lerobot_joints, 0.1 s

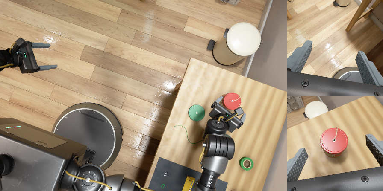R joints 73 90 -64 102 -64 -28 -72, 499 -694 999, 60 -39 -70, -34 -92 22, 106. L joints 119 35 -95 144 -58 -14 -27, 432 81 1066, 43 -51 -74, -77 -64 0, 80. Torso joints 679. Camera 354 -353 1957, 7 3 -100, 35 -94 0
{"right_j1.pos": 73.4, "right_j2.pos": 90.1, "right_j3.pos": -63.9, "right_j4.pos": 102.1, "right_j5.pos": -63.9, "right_j6.pos": -28.4, "right_j7.pos": -71.9, "right_grip.pos": 96, "left_j1.pos": 119.1, "left_j2.pos": 34.8, "left_j3.pos": -94.5, "left_j4.pos": 143.9, "left_j5.pos": -58.0, "left_j6.pos": -13.6, "left_j7.pos": -27.4, "left_grip.pos": 73, "t1.pos": 679.0}

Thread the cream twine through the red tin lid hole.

{"right_j1.pos": 74.9, "right_j2.pos": 89.9, "right_j3.pos": -62.0, "right_j4.pos": 102.6, "right_j5.pos": -67.9, "right_j6.pos": -28.0, "right_j7.pos": -70.7, "right_grip.pos": 96, "left_j1.pos": 119.1, "left_j2.pos": 34.8, "left_j3.pos": -94.5, "left_j4.pos": 143.9, "left_j5.pos": -58.0, "left_j6.pos": -13.6, "left_j7.pos": -27.4, "left_grip.pos": 73, "t1.pos": 678.9}
